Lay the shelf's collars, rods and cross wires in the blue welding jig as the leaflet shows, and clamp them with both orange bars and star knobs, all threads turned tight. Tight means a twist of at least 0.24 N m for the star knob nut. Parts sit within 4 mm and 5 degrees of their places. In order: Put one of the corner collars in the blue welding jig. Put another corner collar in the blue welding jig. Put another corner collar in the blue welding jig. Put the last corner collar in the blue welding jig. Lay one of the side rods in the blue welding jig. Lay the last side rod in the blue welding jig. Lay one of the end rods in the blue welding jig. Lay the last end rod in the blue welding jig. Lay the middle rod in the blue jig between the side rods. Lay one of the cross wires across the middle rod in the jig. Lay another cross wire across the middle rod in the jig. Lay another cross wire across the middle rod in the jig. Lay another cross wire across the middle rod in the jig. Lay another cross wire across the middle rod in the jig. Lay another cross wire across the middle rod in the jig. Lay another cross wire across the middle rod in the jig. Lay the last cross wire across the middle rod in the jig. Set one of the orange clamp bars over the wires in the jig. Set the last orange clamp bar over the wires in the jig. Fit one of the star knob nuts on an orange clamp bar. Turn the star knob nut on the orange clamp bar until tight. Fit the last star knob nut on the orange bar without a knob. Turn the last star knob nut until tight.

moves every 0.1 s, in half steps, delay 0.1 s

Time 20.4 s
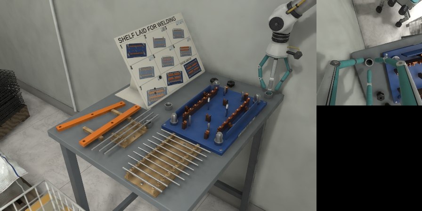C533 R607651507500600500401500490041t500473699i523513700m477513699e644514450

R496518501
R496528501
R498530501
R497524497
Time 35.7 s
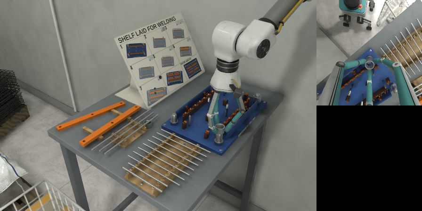C533 R543643434500600500406500533026t500482702i518510702m483510702e618523460

R501528498
R501534498
R501536498
R501530498
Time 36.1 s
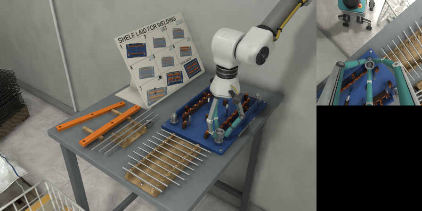C533 R543648434500600500406500533026t500482702i518510702m483510702e615525461

R501520498
R501508498500500500500
hold
hold
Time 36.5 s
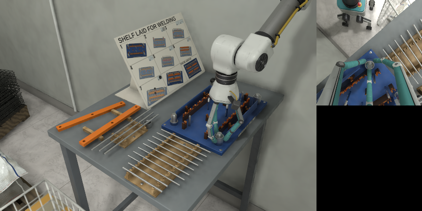C533 R543651434500600500406500533026t500482702i518510702m483510702e613526461

R501498498t500496499i505503500m495503500
Rt500497499
Rt500497499i505503500m495503500
Rt500496499i503501499
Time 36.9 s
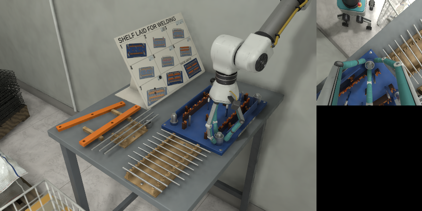C533 R543651434500600500406500533035t500479701i522513702m478513702e613526461

Rt500496499m499500498
Rt500496499m499500498
Rt500497500i500500499
Rt500498500
